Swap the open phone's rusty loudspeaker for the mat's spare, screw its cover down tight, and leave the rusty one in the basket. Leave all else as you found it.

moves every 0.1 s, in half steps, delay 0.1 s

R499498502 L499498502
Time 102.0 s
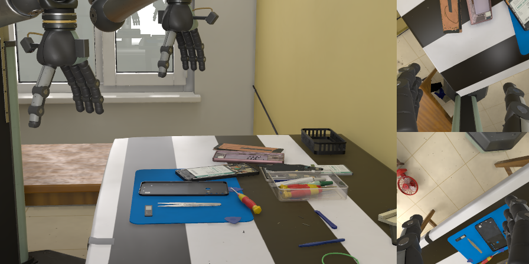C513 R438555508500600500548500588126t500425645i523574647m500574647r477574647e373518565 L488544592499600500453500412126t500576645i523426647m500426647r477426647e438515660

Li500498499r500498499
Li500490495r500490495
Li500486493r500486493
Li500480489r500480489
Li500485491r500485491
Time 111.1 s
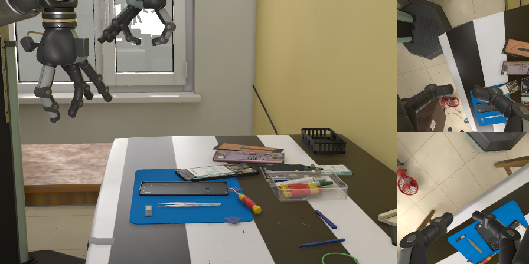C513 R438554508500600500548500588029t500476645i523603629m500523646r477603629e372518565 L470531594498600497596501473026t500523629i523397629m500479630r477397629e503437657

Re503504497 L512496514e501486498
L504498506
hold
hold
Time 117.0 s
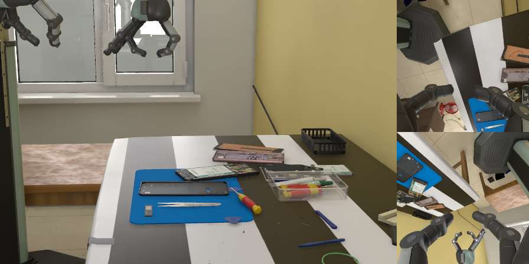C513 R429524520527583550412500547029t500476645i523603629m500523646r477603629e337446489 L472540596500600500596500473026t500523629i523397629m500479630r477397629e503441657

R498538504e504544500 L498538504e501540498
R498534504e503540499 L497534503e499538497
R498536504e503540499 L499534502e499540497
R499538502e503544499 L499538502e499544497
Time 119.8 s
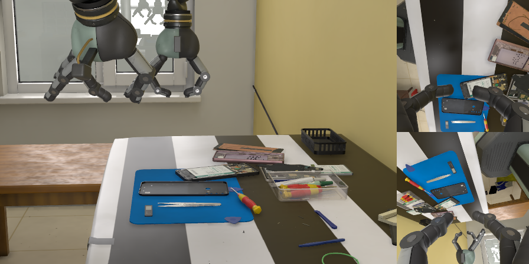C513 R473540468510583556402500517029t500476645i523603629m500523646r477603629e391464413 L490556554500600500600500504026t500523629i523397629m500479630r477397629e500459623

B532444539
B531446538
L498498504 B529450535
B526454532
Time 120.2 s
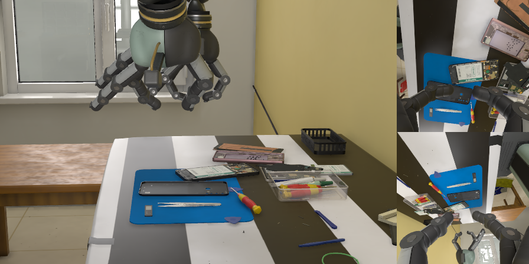C513 R493540452503583556400500506029t500476645i523603629m500523646r477603629e419464388 L500556540500600500599500516026t500523629i523397629m500479630r477397629e501459610

B523460528
B519466524
B516471520
B512478515
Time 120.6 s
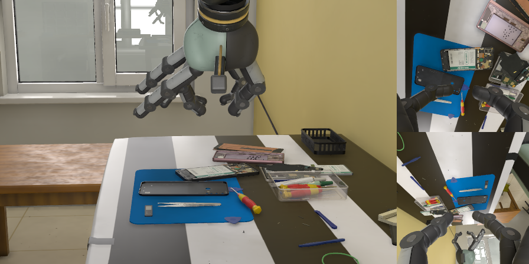C513 R509540443498582556400500497029t500476645i523603629m500523646r477603629e445464370 L509556530500600500597500525026t500523629i523397629m500479630r477397629e504459599

B508485510
B504493505
hold
hold
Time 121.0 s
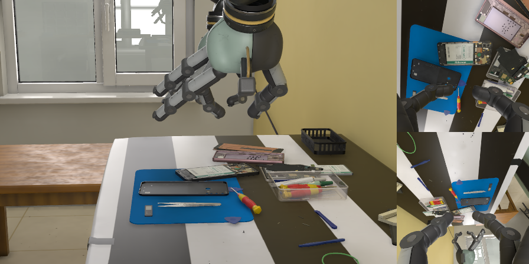C513 R513540441497582556400500495029t500476645i523603629m500523646r477603629e450464366 L511556528500600500596500526026t500523629i523397629m500479630r477397629e505459597

hold
hold
hold
hold
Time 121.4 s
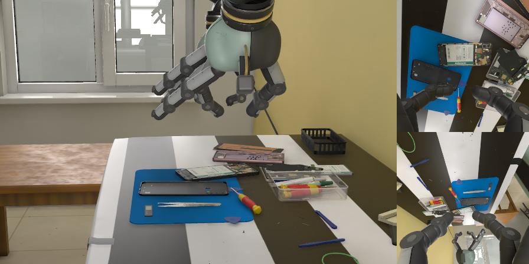C513 R513540441497583556400500495029t500476645i523603629m500523646r477603629e450464367 L510556529500600500596500526026t500523629i523397629m500479630r477397629e505459597

hold
hold
L502504486e507492479
L506512466499498502500e514486456
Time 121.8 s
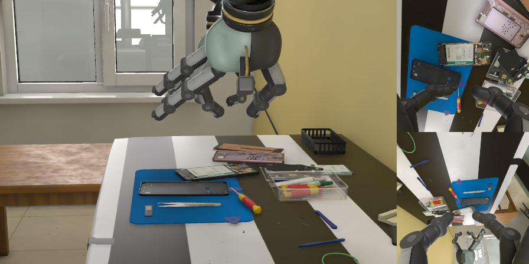C513 R513540441497583556400500495029t500476645i523603629m500523646r477603629e450464367 L511556528500600500596500526026t500523629i523397629m500479630r477397629e505459597

L512518446498496504500e519498441
L517522435498496506500
L520526424498496506500
L520530417498494506500
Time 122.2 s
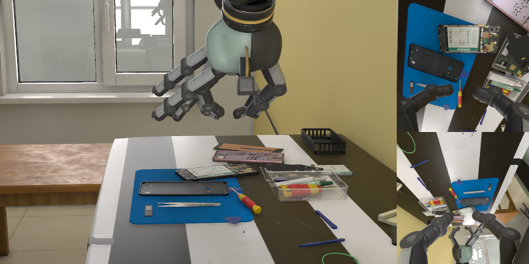C513 R513540441497583556400500495029t500476645i523603629m500523646r477603629e450464366 L514561516496600499596504529026t500523629i523397629m500479630r477397629e508459586

L519530415498494506500
L519530415498494506500
L516534426497496503500
L512540442497496501500
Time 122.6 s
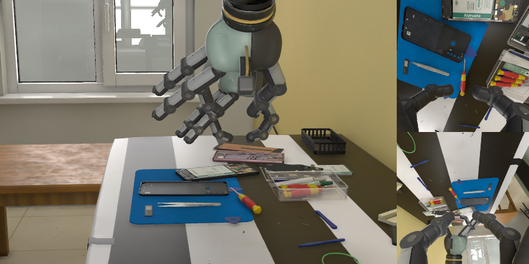C513 R513540441497583556400500495029t500476645i523603629m500523646r477603629e450464366 L518568497491600498594509533026t500523629i523397629m500479630r477397629e509465567

L508544466
L503544488
L499540497498500499500
L499528502
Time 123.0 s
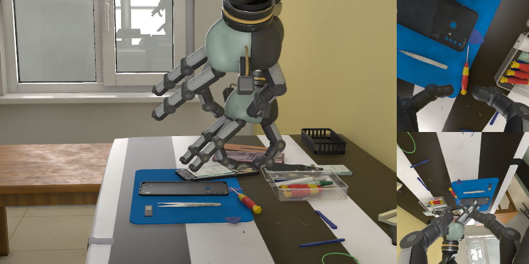C513 R513540441497583556400500495029t500476645i523603629m500523646r477603629e450464367 L520578490491600497593510534026t500523629i523397629m500479630r477397629e508472556

L497516503
L497504501500500500500
hold
hold
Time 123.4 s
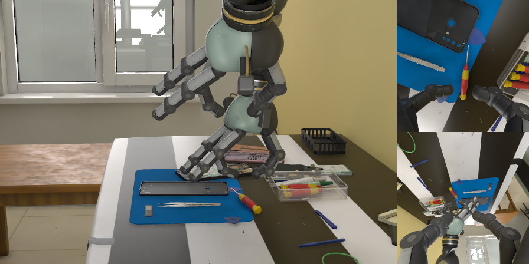C513 R513540441497583556400500495029t500476645i523603629m500523646r477603629e450464367 L520581490491600497593510534026t500523629i523397629m500479630r477397629e507475555

L498514504
L498532506
L496538505
L498534504
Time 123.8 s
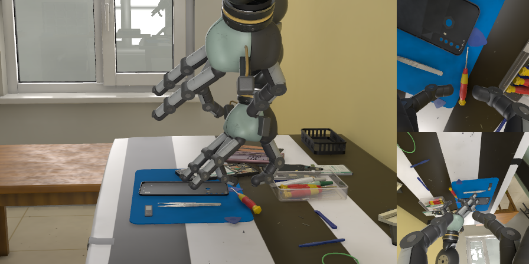C513 R513540441497583556400500495029t500476645i523603629m500523646r477603629e450464367 L520586490491599497593510534026t500523629i523397629m500479630r477397629e506477555

L497526501
L497516501
L497508503
L498502504
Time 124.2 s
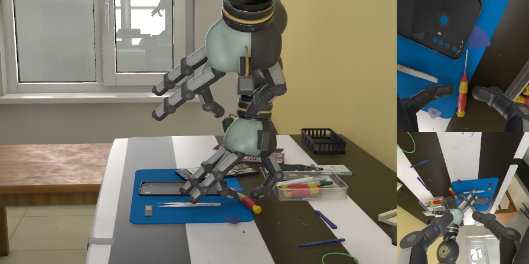C513 R513540441497583556400500495029t500476645i523603629m500523646r477603629e450464367 L519591490491599497593510534026t500523629i523397629m500479630r477397629e505481553

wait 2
Lt500498500m500501500
Lt500495500m500505500
hold
Lt500496500m500505500
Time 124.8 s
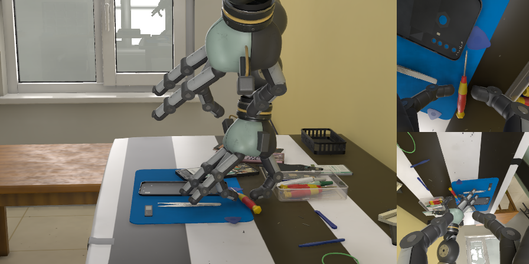C513 R513540441497583556400500495029t500476645i523603629m500523646r477603629e450464367 L520591490491600497593510534019t500519629i523397629m500483630r477397629e505481553

Lt500497500m500505500
Lt500497500m500505500
Lt500497500m500505500
Lt500496500m500505500
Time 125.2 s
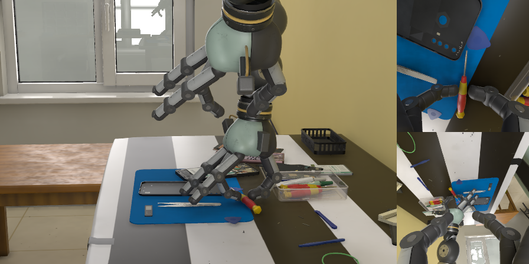C513 R513540441497583556400500495029t500476645i523603629m500523646r477603629e450464367 L520591490491600497593510534012t500517629i523397629m500487630r477397629e505481553

Lt500496500m500505500
Lt500496500m500502500
Lt500500499i500501501m500503498r500501501
Lt500498497i500505504m500507495r500505504
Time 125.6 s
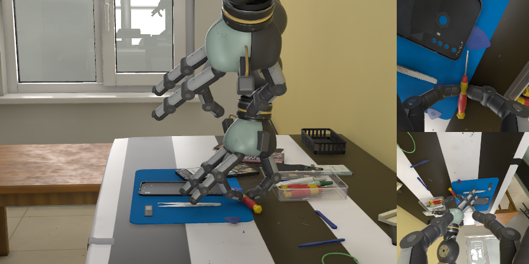C513 R513540441497583556400500495029t500476645i523603629m500523646r477603629e450464367 L520591491491600497593510534007t500514630i523397629m500490631r477397629e505481553

Lt500495496i500506505m500510493r500506505
Li500506505r500506505
Lt500494497i500506505m500510495r500506505
Li500506505r500506505
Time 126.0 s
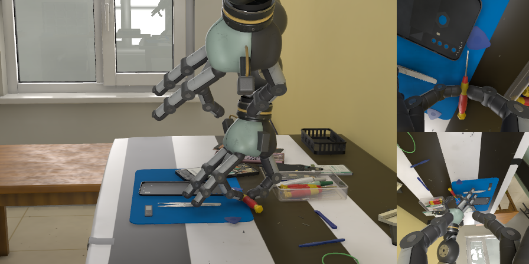C513 R513540441497583556400500495029t500476645i523603629m500523646r477603629e450464367 L520591491491600497593510534007t500515629i523403634m500490630r477403634e505481553

Li500507505r500507505
Li500507504m500510494r500507504
hold
Li500506503r500506504
Li500507504r500507504
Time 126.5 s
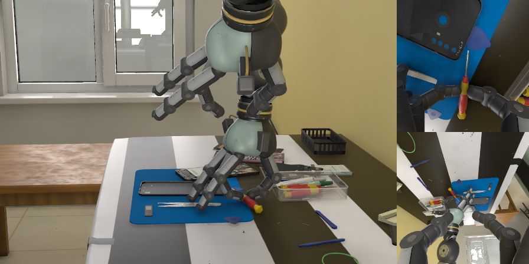C513 R513540441497583556400500495029t500476645i523603629m500523646r477603629e450464367 L520591490491600497593510534006t500515629i523413640m500491631r477413640e505481553

hold
Li500506503r500502501
Lr500502501
hold
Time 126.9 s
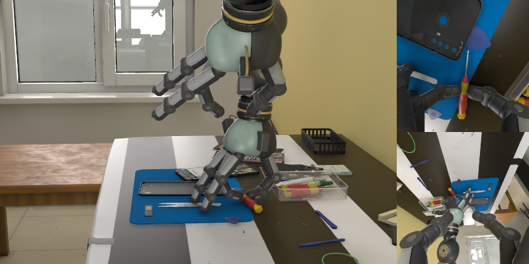C513 R513540441497583556400500495029t500476645i523603629m500523646r477603629e450464367 L519591491491599497593510534006t500515629i523418643m500491631r477418644e505481553

hold
R500496511500506504500 L497484501e503486497
R500494520502512510500 L497466501
R503492528502516516500 L499448502
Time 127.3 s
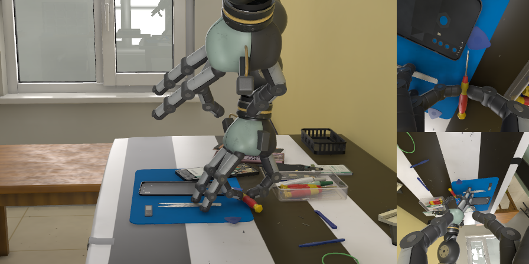C513 R513540441497582557400499497029t500476645i523603629m500523646r477603629e450465367 L519590490490599497593510534006t500515629i523420644m500491631r477419644e505480554

R505492535502520520500 L499434506496500498500
R506490542504524521500 L499426517488504497500
R505490545503526523500 L497430532479508493500
R506488548502528525500 L496446540472510490500
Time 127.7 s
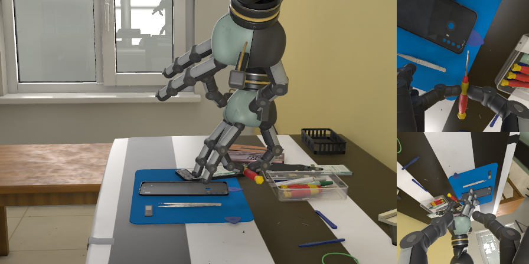C513 R514539448494580559402484511029t500476645i523603629m500523646r477603629e455467368 L520577492492599493594510533006t500515629i523421645m500491631r477420644e508472562

R506488548504528526500 L496464546469510491500
R506488546504528526500 L497474547467510490500
R505490544504528526500 L498476545465510490500
R505490544505528524500 L498476545467512490500e462500614
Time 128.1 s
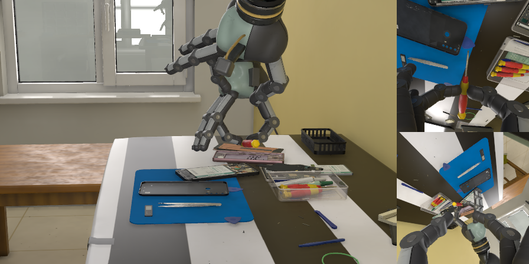C513 R516536459491577563411465531029t500476645i523603629m500523646r477603629e461471371 L520568501498596471597509524006t500515629i523421645m500491631r477420644e506469589

R505490545505528524500 L497476547468512488500
R505488545504528526500 L496476544468510488500
R506488546504528526500 L497476542469510491500
R506490546504528526500 L499478539472508490500
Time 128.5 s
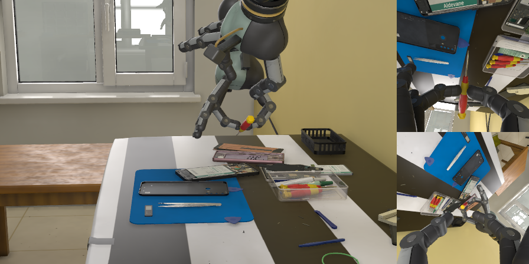C513 R517534468491573567428448546029t500476645i523603629m500523646r477603629e465475374 L520562509502586449599506514006t500515629i523421645m500491631r477420644e497470613

R505490544503528523500 L499482532475508492500
R505490544503528523500 L499486528481506494500
R505490545504528526500 L499488522485504496500
R505490544504528526500e520510515 L497492516488504497500
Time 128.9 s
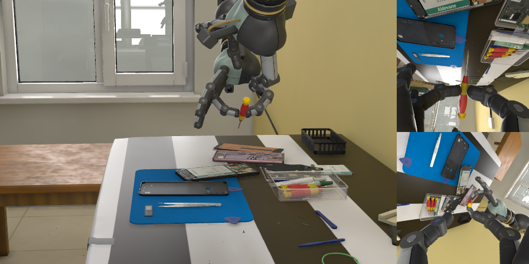C513 R519532479492569572454434559029t500476645i523603629m500523646r477603629e470480377 L520558517504574433600501507006t500515629i523421645m500491631r477420644e485472628

R506492546505528524500e519514517 L499494513491504496500
R504502556505526524500e523524523
R502518566505524524500e528538531 L497498501498500499500
R501534568502518516500
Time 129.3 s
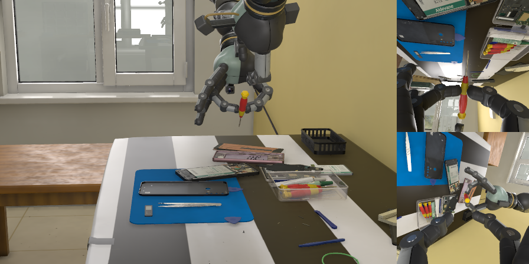C513 R521531489494566575476426563029t500476645i523603629m500523646r477603629e474482380 L520557519504571429600500505006t500515629i523421645m500491631r477420644e482473630

R498546566501510507500
R495546557
R496540544
R495532533
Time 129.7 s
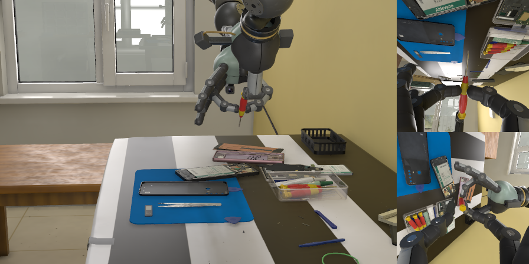C513 R521540503495564577488423563029t500476645i523603629m500523646r477603629e479491388 L520557519504570429600500505006t500515629i523421645m500491631r477420644e482473630

R497522523
R497510512
hold
hold
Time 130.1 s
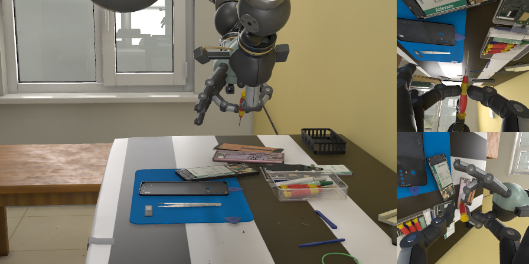C513 R521546508495564577488424563029t500476645i523603629m500523646r477603629e481495392 L520557519504571429600500505006t500515629i523421645m500491631r477420644e482473630

hold
hold
R501506509t500501500m500499500
R501514518501500498500t500503499i500499501m500495499r500499501
R499514522502498496500t500510497i500495504m500485495r500495504
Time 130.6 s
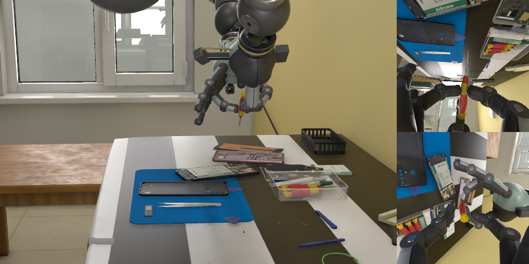C513 R521546509495564577488424563029t500476645i523603629m500523646r477603629e481496393 L520557519504571429600500505006t500515629i523421645m500491631r477420644e482473630

R498512519t500501500i500500501m500499500r500500501
R498508514i500501499m500504502r500501499
R500506511499500497500
Rt500498501
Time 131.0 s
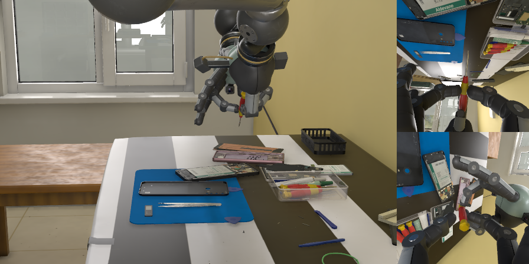C513 R521549513496564577486423563022t500479644i523601630m500519646r477601630e483499396 L520557519504571429600500505006t500515629i523421645m500491631r477420644e482473630

Rm500501500
hold
hold
R496498500502500501500
hold
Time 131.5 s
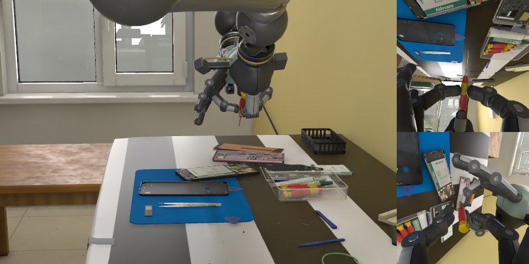C513 R521550514496564577486423563025t500477645i523602629m500521647r477602629e483499396 L520557519504570429600500505006t500515629i523421645m500491631r477420644e482473630

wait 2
R498500499t500501500m500498500
Rt500505500m500495500
hold
Rt500505500m500495500
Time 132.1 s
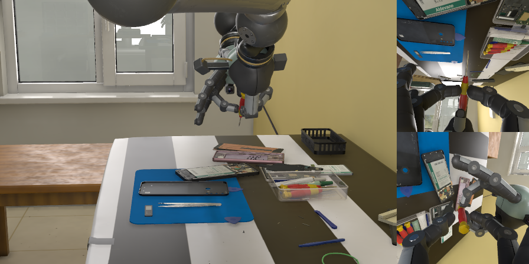C513 R521550514496563577486423562021t500480645i523602629m500518647r477602629e482499396 L520557519504570429600500505006t500515629i523421645m500491631r477420644e482473630

R498498499t500505500m500495500
Rt500505500m500495500
Rt500505500m500495500
Rt500505500m500495500
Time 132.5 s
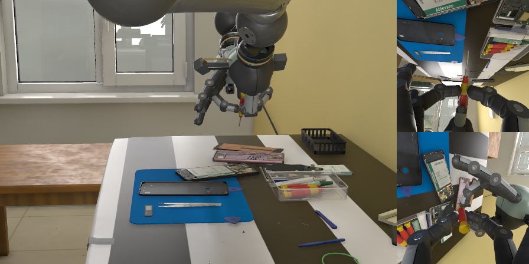C513 R521550513496563577486423562011t500485645i523602629m500513647r477602629e482499396 L520557519504570429600500505006t500515629i523421645m500491631r477420644e482473630

Rt500506497i500499501m500489495r500499502
Rt500513493i500495504m500477488r500495504
Rt500519489i500494505m500469481r500494505
Rt500519490i500494505m500471483r500491507
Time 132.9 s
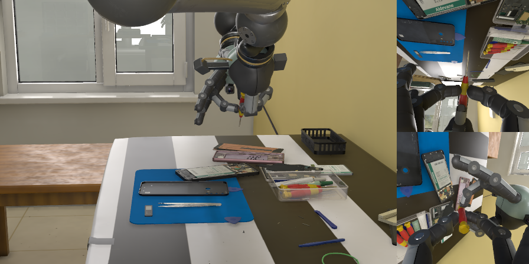C513 R521550514496563577486423562007t500487644i523600631m500511646r477599633e482499396 L520557519504570429600500505006t500515629i523421645m500491631r477420644e482473630

Rt500519491i500494505m500470483r500495504
Ri500493505r500497502
Ri500493504 Li500501501m500511493r500501500
Ri500493504r500499501
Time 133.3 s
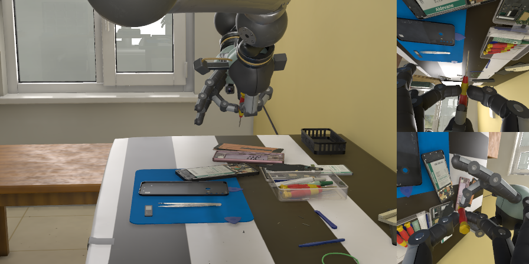C513 R521550514496563577486423562006t500487644i523592637m500511646r477590639e482499396 L520557519504571429600500505006t500515629i523421645m500491631r477420644e482473630

Ri500493504r500497502
Ri500493504 Lr500502500
Ri500493504r500498501
Ri500493503
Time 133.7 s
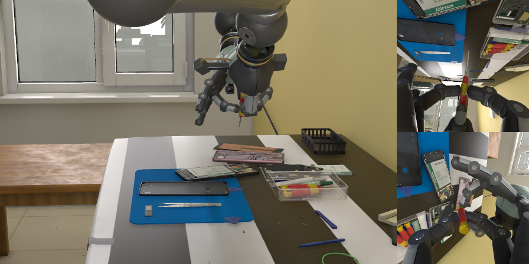C513 R521550514496563577486423562006t500487644i523584642m500511646r477587641e482499396 L520557519504571429600500505006t500515629i523422645m500491631r477422645e482473630

hold
Rr500498501
hold
Ri500497502r500497502
R497498497
hold
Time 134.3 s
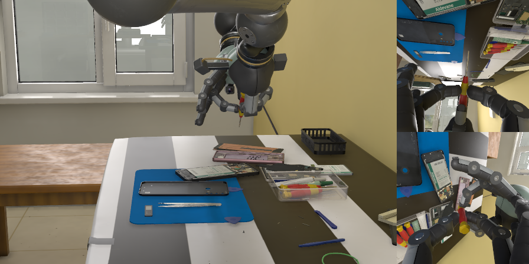C513 R521550514496563577486423562006t500487644i523580644m500510646r477585642e482499396 L520557519504570429600500505006t500515629i523422646m500491631r477423645e482473630

hold
R498500499r500501499
L499498502
Lt500497499m500506497
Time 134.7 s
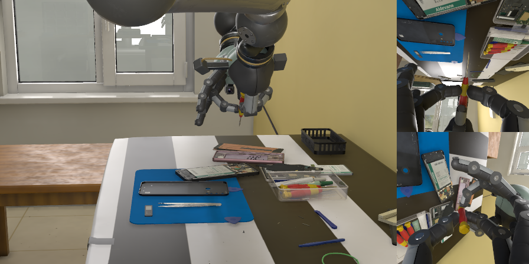C513 R521550513496563577486423562006t500487644i523579644m500511646r477584643e482499396 L520557519504570429600500505006t500515629i523422646m500491630r477423645e482473630

Rr500498501 Lt500500499m500501500
Lt500501500m500499500
hold
Lt500502500m500498499
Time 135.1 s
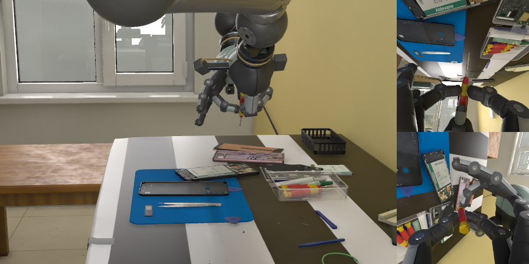C513 R521550513496563577486423562006t500487644i523579645m500510646r477583643e482499396 L520557519504570429600500505007t500515629i523422646m500491631r477423645e482473630

Li500498499m500498500r500498499
Lt500505500i500494497m500493500r500495498
Lt500508500i500487492m500490500r500487494
Lt500509500i500483489m500490500r500478487
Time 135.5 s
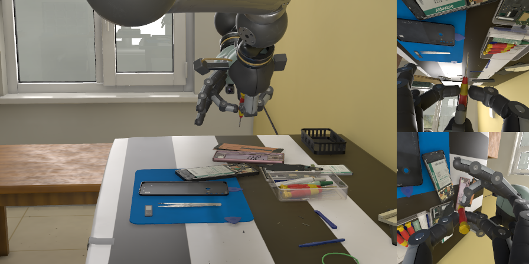C513 R521550513496563577486423562006t500487644i523579645m500510646r477582644e482499396 L520557519504570429600500505012t500517629i523420645m500488631r477421644e482473630

Lt500505500i500484489m500493500r500484490
Li500489492r500487490
Li500493494r500490491
Lr500490490
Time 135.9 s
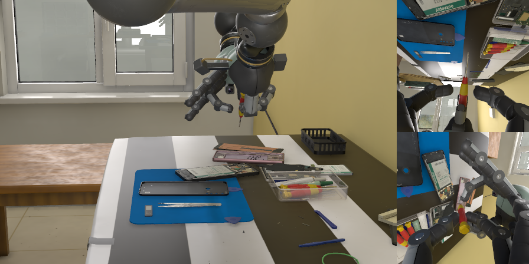C513 R521550513496563577486423562006t500487644i523579645m500510646r477582644e482499396 L520557519504570429600500505028t500524629i523402633m500478631r477401632e482473630

Li500497498r500490489
Lr500492491
hold
Lr500496496
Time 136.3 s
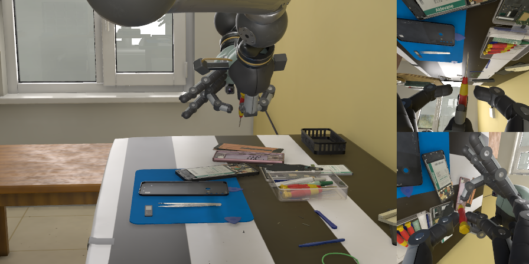C513 R521550513496563577486423562006t500487644i523579645m500510646r477582644e482499396 L520557519504570429600500505029t500525629i523397629m500478631r477391623e482473630

Lr500497497
Lr500499498
Lr500499499
hold
Lr500502502
Lr500503503
L497492507r500504504
L497476523r500506506
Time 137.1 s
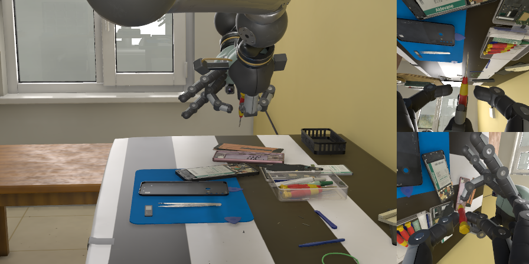C513 R521550513496563577486423562006t500487644i523579645m500510646r477582644e482499396 L520557519504570429600500505029t500525629i523398629m500478631r477392624e482473630

L490470544
L481474566r500503503
L468492580
L456516588e435490546
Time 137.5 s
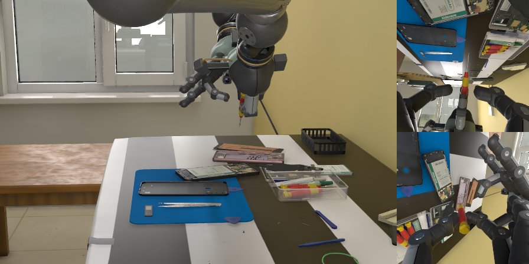C513 R521550513496563577486423562006t500487644i523578645m500510646r477582644e482499396 L518552528504571429600500505029t500525629i523398629m500478631r477397629e475469637

R498494506494498499500 L448534591e432492543
R496488514478496499500 L449538589
R491482522470496500500 L449540589
R485484526466496498500 L449538589
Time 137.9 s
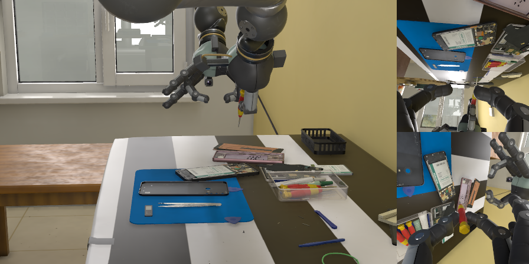C513 R521549514495569572485428567006t500487644i523578645m500510646r477582644e486497399 L508558548504571429600500505029t500525629i523398629m500478631r477397629e460467647

R480488526466496498500 L450536587
R475490528466494498500e565462576 L455532579
R470494530467494497500e565452582 L459530570
R468496530467494497500e562442589 L466526559
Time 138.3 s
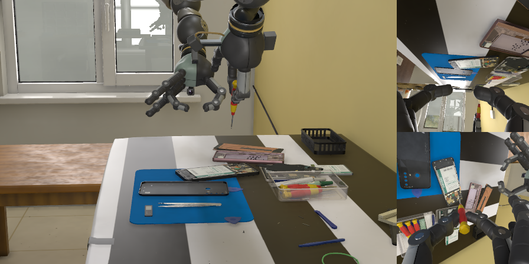C513 R516547520493584553482447583006t500487644i523578645m500510646r477582644e499491413 L498566566504570429600500505029t500525629i523398629m500478631r477397629e445467652

R463500530467494497500e556438598 L471520547
R461504531467494497500e549438610 L479514534
R458508532467496497500e537442616 L487508520
R458510532467494497500e526442627 L493502506
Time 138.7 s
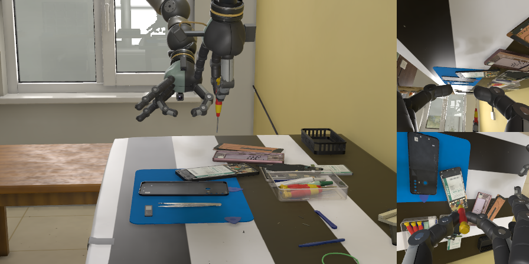C513 R509548527494595530477469592006t500487644i523578645m500510646r477582644e511479433 L492571578504570429600500505029t500525629i523398629m500478631r477397629e438466654

R459514526472494495500e514450610
R460518518482494497500e505464576
R463520510492492499500e501472548
R467522506498492499500e500478530
